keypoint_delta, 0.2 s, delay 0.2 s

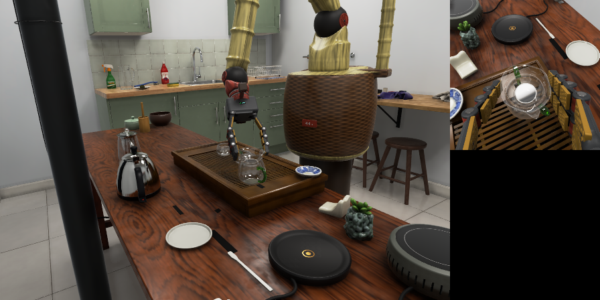R 62 251 814, 11 67 -73, -99 0 -15, 74. Base. Camera 1144, -1 29 96, 100 4 0

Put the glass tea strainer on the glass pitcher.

R499501500517500502485500497 B500500500
